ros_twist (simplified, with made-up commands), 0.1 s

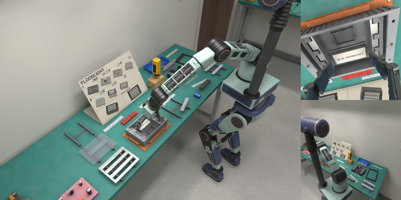R 245 650 67, 37 7 -93, -18 98 0, 94. Base. Camera -492 1201 1112, 56 -46 -69, -64 -77 -1

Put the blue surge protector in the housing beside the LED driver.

twist: {linear: {x: -0.008, y: -0.093, z: 0.074}, angular: {x: -0.01, y: 0.00, z: -0.34}}
gripper: {position: 0.060}
cmd_vel: {linear: {x: 0.000, y: 0.000}, angular: {z: 0.00}}
